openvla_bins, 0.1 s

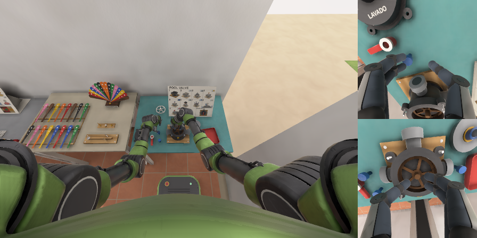R -11 74 1013, 6 49 87, 100 -3 -5, 28, tips 0 -23 145, 12 22 147, -12 22 146. L -182 74 1068, -2 54 84, 42 -76 50, 45, tips 0 32 145, 12 -31 146, -12 -31 147. Base. Head 0 60. Camera 1819, 0 -50 -87

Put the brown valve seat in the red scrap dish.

128 128 129 128 128 128 57 128 128 128 128 128 128 128 128 128 128 128 128 128 128 128 92 128 128 128 128 128 128 128 128 128 128 128 128 128 128
